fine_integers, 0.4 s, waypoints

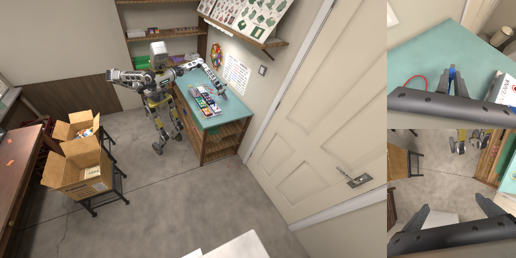R 370 -283 1192, 0 0 -100, 0 100 0, 110. L 470 552 874, 73 9 -68, 13 -99 0, 14. Base. Camera 1194 -724 1882, -47 49 -73, 71 71 2
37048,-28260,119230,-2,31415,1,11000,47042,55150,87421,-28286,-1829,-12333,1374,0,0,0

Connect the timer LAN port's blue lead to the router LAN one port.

37071,-28238,119214,-3,31415,7,11000,46454,50838,96522,-29513,-3740,-7931,0,1,-3,-5
